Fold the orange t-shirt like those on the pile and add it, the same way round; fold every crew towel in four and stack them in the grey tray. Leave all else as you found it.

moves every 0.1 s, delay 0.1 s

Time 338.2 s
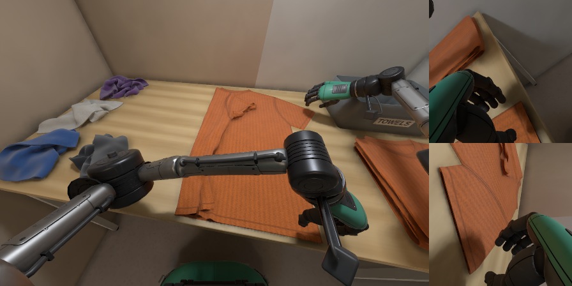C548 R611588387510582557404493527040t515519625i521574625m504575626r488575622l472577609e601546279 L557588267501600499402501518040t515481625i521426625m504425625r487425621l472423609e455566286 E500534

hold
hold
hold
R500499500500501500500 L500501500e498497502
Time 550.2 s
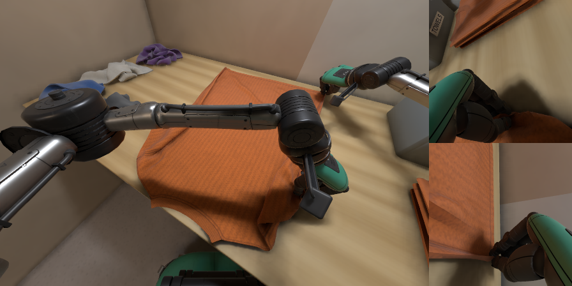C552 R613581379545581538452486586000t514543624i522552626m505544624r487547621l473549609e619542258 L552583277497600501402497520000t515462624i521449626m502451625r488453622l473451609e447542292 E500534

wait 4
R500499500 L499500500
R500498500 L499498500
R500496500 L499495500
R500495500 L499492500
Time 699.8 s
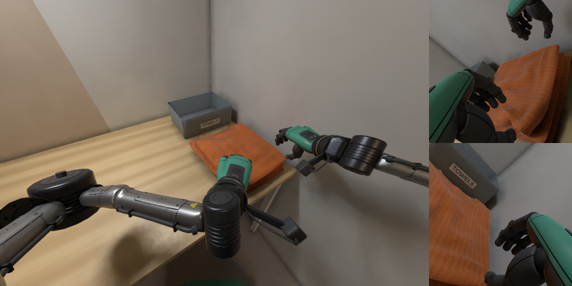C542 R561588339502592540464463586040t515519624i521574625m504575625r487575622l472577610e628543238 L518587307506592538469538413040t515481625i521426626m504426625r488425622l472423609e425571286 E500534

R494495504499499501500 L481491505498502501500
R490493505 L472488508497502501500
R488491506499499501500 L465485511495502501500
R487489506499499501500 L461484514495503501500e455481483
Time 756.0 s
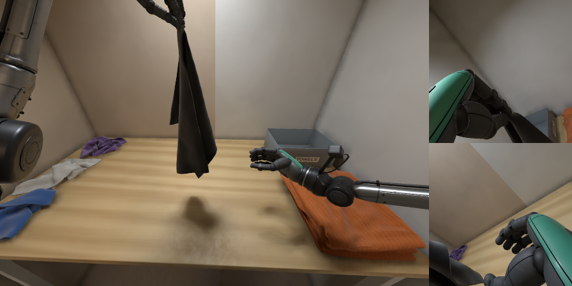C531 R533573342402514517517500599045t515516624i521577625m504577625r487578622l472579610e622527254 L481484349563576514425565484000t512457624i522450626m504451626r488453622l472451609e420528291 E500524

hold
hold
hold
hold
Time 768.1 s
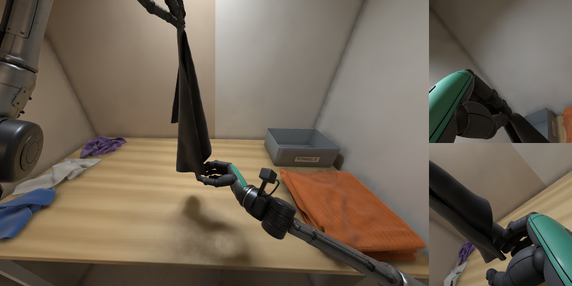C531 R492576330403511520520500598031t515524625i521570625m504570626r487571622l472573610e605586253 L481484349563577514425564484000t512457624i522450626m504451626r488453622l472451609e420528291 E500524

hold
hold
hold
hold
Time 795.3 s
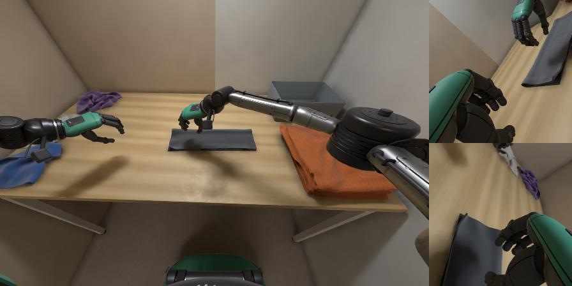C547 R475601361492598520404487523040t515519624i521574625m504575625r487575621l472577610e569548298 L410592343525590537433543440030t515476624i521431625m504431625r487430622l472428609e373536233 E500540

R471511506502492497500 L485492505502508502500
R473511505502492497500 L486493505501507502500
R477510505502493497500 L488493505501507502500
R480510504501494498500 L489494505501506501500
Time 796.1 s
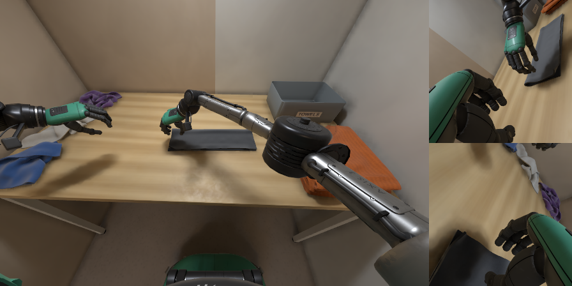C547 R456609365495597522400494504040t515519624i521574625m504575625r487575621l472577610e537551295 L400587347528589536421542455030t515476624i521431625m504431625r487430622l472428609e375545240 E500540

R494503501 L497498501500502501500
R496502500 L498498501
R499501500 L500499501500501500500
R499500499500499500500
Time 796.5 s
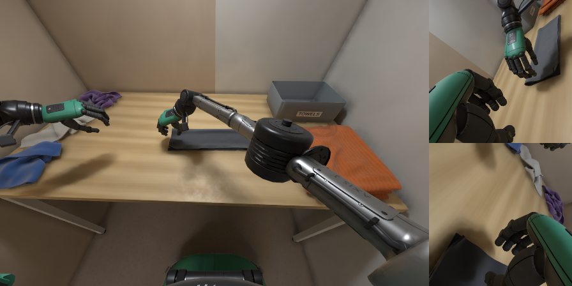C547 R453611366495597522400495500040t515519624i521574625m504575625r487575621l472577610e529550292 L398586348528589535419542459030t515476624i521431625m504431625r487430622l472428609e375545242 E500540

hold
R500499500
hold
hold
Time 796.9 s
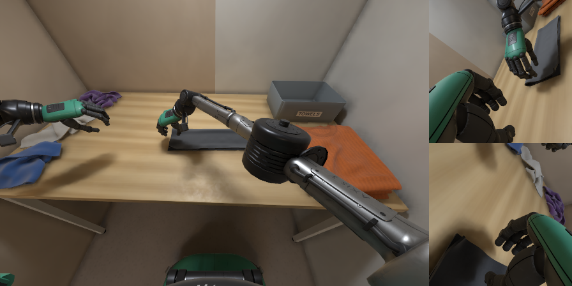C547 R453611366495597522400495499040t515519624i521574625m504575625r487575621l472577610e528550292 L398586348528589536419542459030t515476624i521431625m504431625r487430622l472428609e376545242 E500540

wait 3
R500500499 L500500498 B501500500
R500499497 L500500497 B502500500
R500500496 L500499496 B504500500
R501500495 L500499495 B506500500
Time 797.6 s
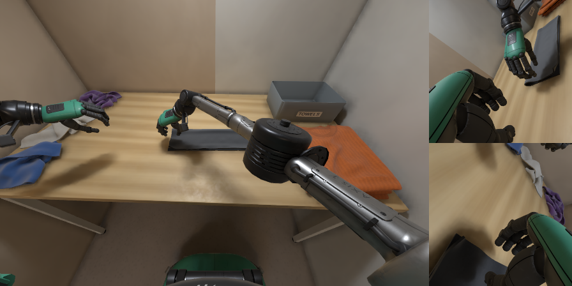C547 R453611366495597522400495499040t515519624i521574625m504575625r487575621l472577610e529550293 L398586347528589536419542459030t515476624i521431625m504431625r487430622l472428609e375545242 E500540

R500500493 L500499493 B507500500
R500500492e517500505 L500500492 B508500500
R500500490e516499505 L501500490 B509500500
R501499490e516500504 L500500489 B510500500
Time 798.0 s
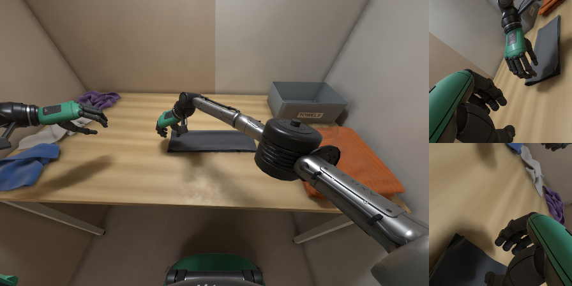C547 R452611362495597522400495499040t515519624i521574625m504575625r487575621l472577610e535552294 L398586344528589535419542459030t515476624i521431625m504431625r487430622l472428609e374543239 E500540

R500499489e516501503 L500500489 B511500500
R500499488500500500500e516501503 L500499488 B513500500
R500499487e515500503 L501500487 B513500500
R501500487e514500502 L501500487 B513500500
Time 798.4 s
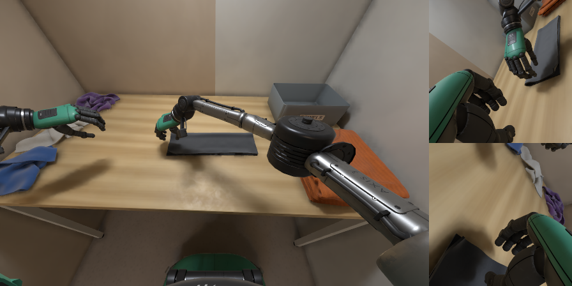C547 R453611359495597522400495499040t515519624i521574625m504575625r487575621l472577610e542552297 L398586341528589536419542459030t515476624i521431625m504431625r487430622l472428609e373538236 E500540

R500499486e513499502 L501500486 B514500500
R500499485e512499502 L500499486 B514500500
R500501486e511499502 L500500487 B514500500
R500500486 L500500486 B514500500
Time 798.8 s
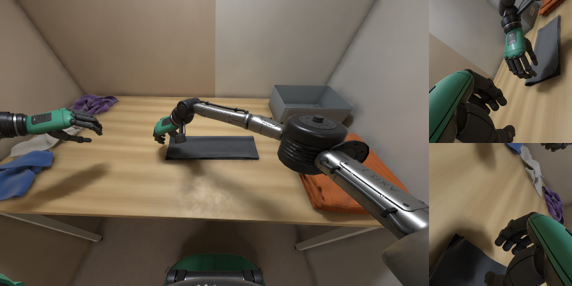C547 R453611352495597523400495500040t515519624i521574625m504575625r487575621l472577610e547551297 L398586334528589536419542459030t515476624i521431625m504431625r487430622l472428609e373532231 E500540

R501500486 L500499486e500492489 B514500501
R500499487 L500500487e500497488 B513500500
R500499488 L501499487e500499488 B512500500
R500499488 L500500488e500499490 B512500500
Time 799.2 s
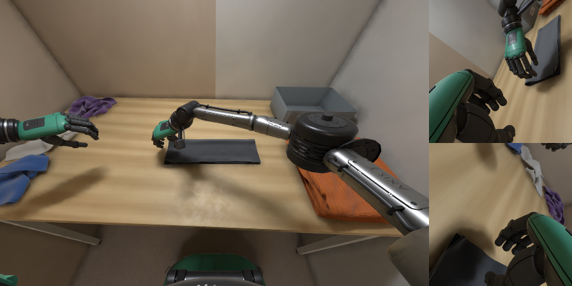C547 R453611347495597523400495500040t515519624i521574625m504575625r487575621l472577610e551551298 L398586329528589536419542459030t515476624i521431625m504431625r487430622l472428609e373528227 E500540

R500500489 L500500489e500500491 B511500500
R500499490 L500500490e500500492 B510500500
R500500491 L500500491 B508500500
R500499492 L500499492 B507500500
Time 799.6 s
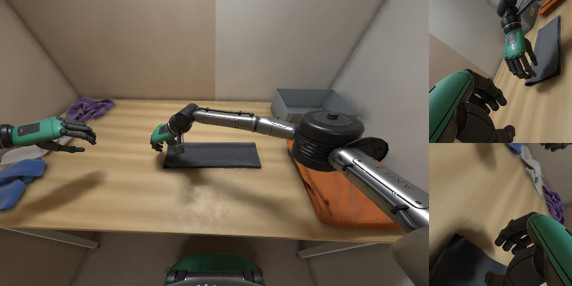C547 R453611342495597522400495500040t515519624i521574625m504575625r487575621l472577610e553550298 L398586324528589535419542459030t515476624i521431625m504431625r487430622l472428609e373528222 E500540

R500500494 L501500494 B506500500
R501500496 L500499495 B505500500
R501500497
L500500498 B501500500
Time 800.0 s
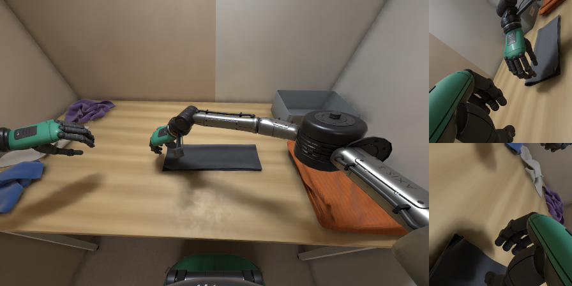C547 R453611340495597523400495500040t515519624i521574625m504575625r487575621l472577610e555550298 L398586322528589536419542459030t515476624i521431625m504431625r487430622l472428609e373527220 E500540

hold
hold
hold
hold
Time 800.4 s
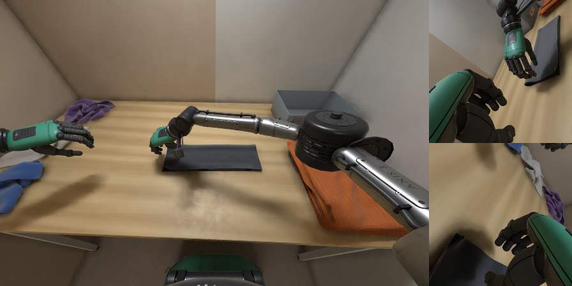C547 R453611340495597522400495500040t515519624i521574625m504575625r487575621l472577610e555550298 L398586322528589536419542459030t515476624i521431625m504431625r487430622l472428609e373526220 E500540

hold
hold
R501499499500500499500
hold
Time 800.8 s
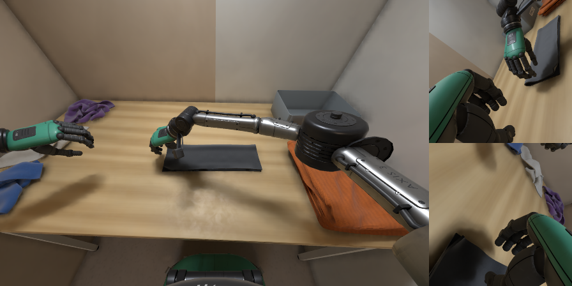C547 R453611340495597522400495500040t515519624i521574625m504575625r487575621l472577610e555550298 L398586322528589535419542459030t515476624i521431625m504431625r487430622l472428609e373526220 E500540

R502500500500500499500
R502500500500501499500
R503500500500501498500
R503500499500500497500
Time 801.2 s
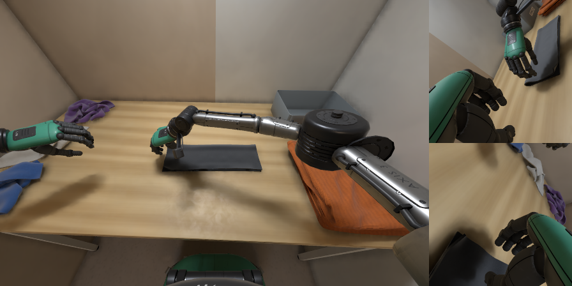C547 R454611340497597522400497500040t515519624i521574625m504575625r487575621l472577610e555549298 L398586322528589535419542459030t515476624i521431625m504431625r487430622l472428609e373526220 E500540

R503500498500500497500
R503500498500501497500
R503500498500501497500
R503500498500501497500
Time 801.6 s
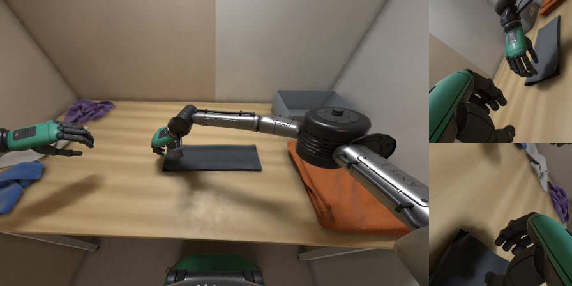C547 R455612339501597522400501501040t515519624i521574625m504575625r487575621l472577610e555548299 L398586322528589535419542459030t515476624i521431625m504431625r487430622l472428609e373526220 E500540

R503501497500501496500
R504501497500501496500
R503501497500501496500
R503501497500501496500
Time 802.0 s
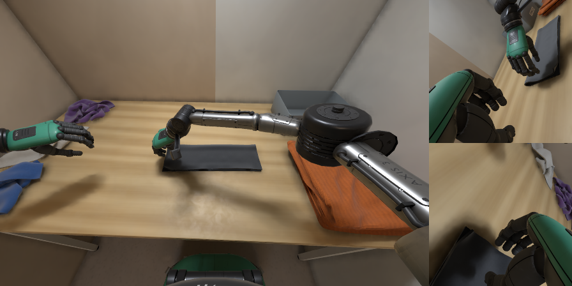C547 R457612338507597522400506502040t515519624i521574625m504575625r487575621l472577610e554547299 L398586322528589535419542459030t515476624i521431625m504431625r487430622l472428609e373526220 E500540

R502502496500501496500
R501502496500501496500
R501502496500501496500
R501502496500501496500
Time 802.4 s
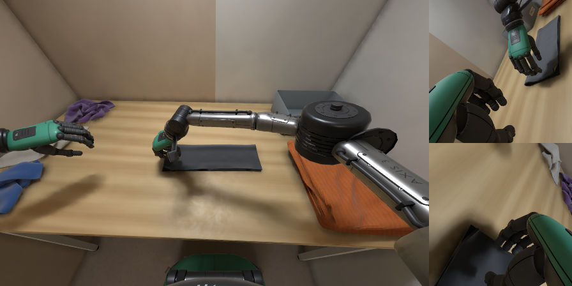C547 R458613337513597522401512504040t515519624i521574625m504575625r487575621l472577610e553546299 L398586322528589535419542459030t515476624i521431625m504431625r487430622l472428609e373526220 E500540

R500503496500501496500
R500503496500500497500
R500505495
R500507494
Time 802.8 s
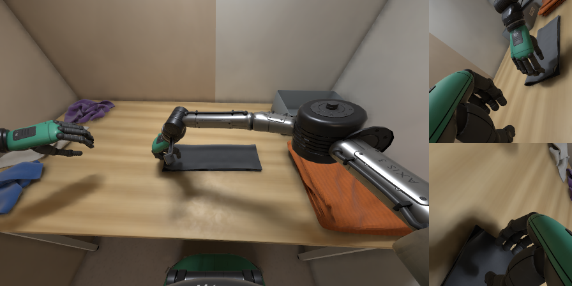C547 R458614335517596522402517505040t515519624i521574625m504575625r487575621l472577610e551545299 L398586322528589535419542459030t515476624i521431625m504431625r487430622l472428609e373526220 E500540

R500508494
R500506494
R500504492
R499502492
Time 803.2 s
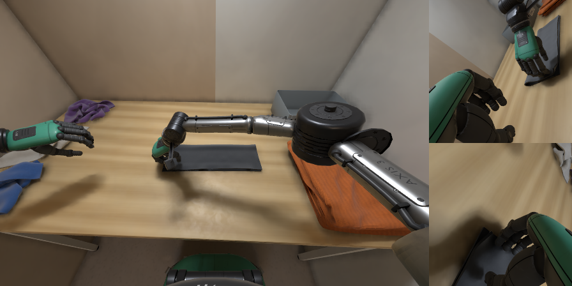C547 R458617333517596522402517505040t515519624i521574625m504575625r487575621l472577610e551546299 L398586322528589535419542459030t515476624i521431625m504431625r487430622l472428609e373526220 E500540

R498501491
R498500490
R498500491e499496501
R498500491
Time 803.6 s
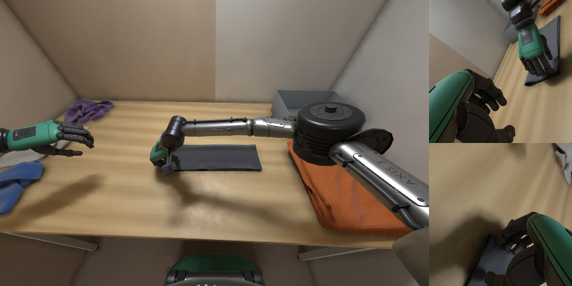C547 R458618329517596522401517505040t515519624i521574625m504575625r487575621l472577610e552546299 L398586322528589535419542459030t515476624i521431625m504431625r487430622l472428609e373526220 E500540

R498500491
R498499491
R498499491
R497499491
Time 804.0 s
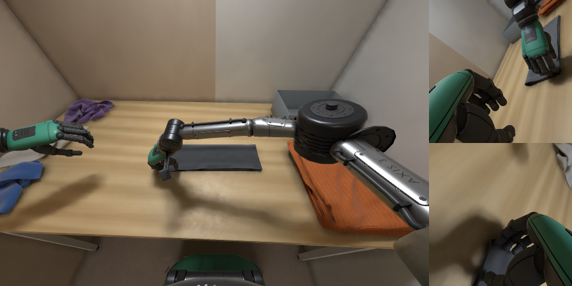C547 R457617326517596522402517505040t515519624i521574625m504575625r487575621l472577610e552545299 L398586322528589535419542459030t515476624i521431625m504431625r487430622l472428609e373526220 E500540

R498498494
R498497497
R498496499
R498494499
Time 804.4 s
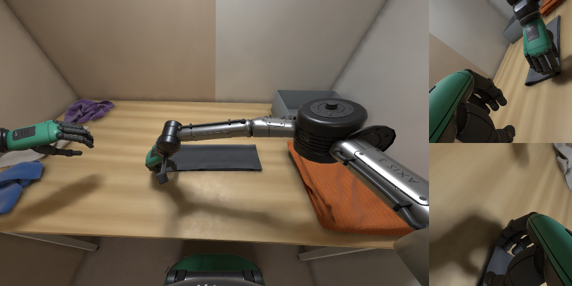C547 R456617323517596522402517505040t515519624i521574625m504575625r487575621l472577610e551545299 L398586322528589535419542459030t515476624i521431625m504431625r487430622l472428609e373526220 E500540

R499493500
R499493500
R499494500
R499494499
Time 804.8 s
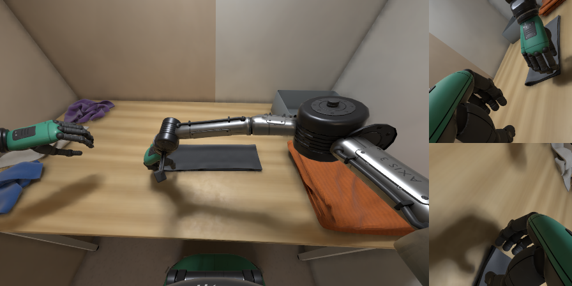C547 R455614323517596522402517505040t515519624i521574625m504575625r487575621l472577610e551544299 L398586322528589535419542459030t515476624i521431625m504431625r487430622l472428609e373526220 E500540

R500495499
R500496500
R500497500
R500498500
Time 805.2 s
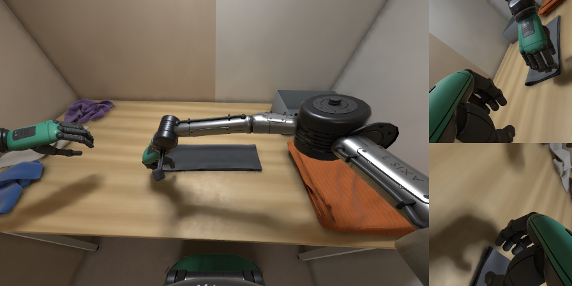C547 R455613323517596522402517505040t515519624i521574625m504575625r487575621l472577610e551543299 L398586322528589535419542459030t515476624i521431625m504431625r487430622l472428609e373526220 E500540

hold
hold
R499498504500499503500
R498497508500499507500
R498497515500498511500
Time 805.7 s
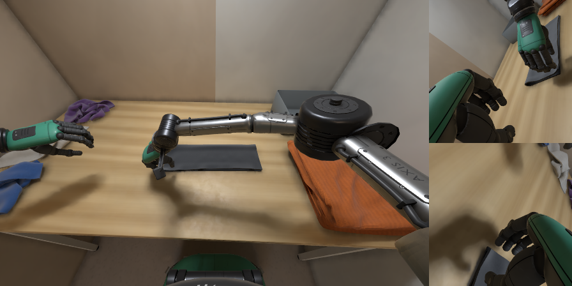C547 R455612324515596522401514504040t515519624i521574625m504575625r487575621l472577610e552543299 L398586322528589535419542459030t515476624i521431625m504431625r487430622l472428609e373526220 E500540

R498498520500497514500
R499501526500497512500e511512497
R500505528500498509500e502511498
R500508525
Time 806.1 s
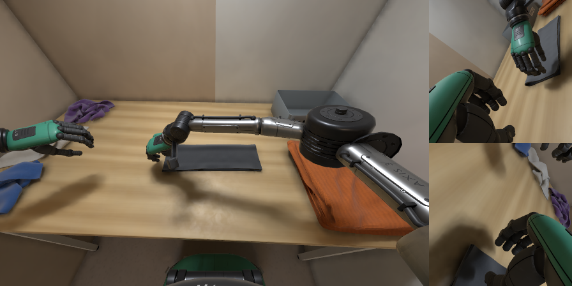C547 R453612333498597522400498500040t515519624i521574625m504575625r487575621l472577610e556548299 L398586322528589535419542459030t515476624i521431625m504431625r487430622l472428609e373526220 E500540

R500510519
R499505510
R500502503
hold
